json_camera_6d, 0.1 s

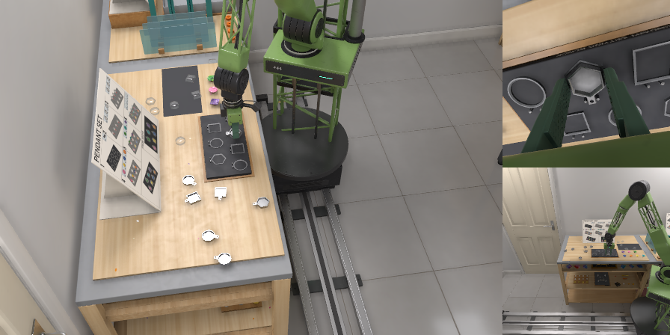R -57 -124 1882, 3 66 75, 13 74 -66, 42. Base. Camera 1359, -3 -66 -75
{"arm": {"position": [-0.057, -0.124, 1.882], "rotation": [0.991, -0.116, 0.065, 0.130, 0.742, -0.657], "gripper": 0.042}, "base": [0.000, 0.000, 0.000]}

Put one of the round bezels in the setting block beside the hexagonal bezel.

{"arm": {"position": [-0.057, -0.129, 1.876], "rotation": [0.991, -0.116, 0.065, 0.130, 0.742, -0.657], "gripper": 0.051}, "base": [0.000, 0.000, 0.000]}
